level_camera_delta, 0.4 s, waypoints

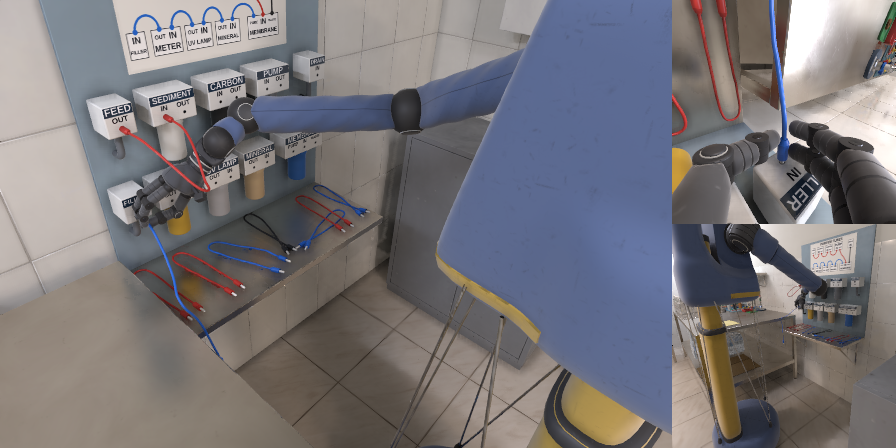R -443 661 937, -67 67 -32, -44 -70 -56, 9, tips 0 -16 177, 15 15 178, -15 16 179. Base. Camera 1644, 3 57 82, 100 -4 0

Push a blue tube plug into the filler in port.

R500500500500500500498t500498500i500492500m500500499 B500500500
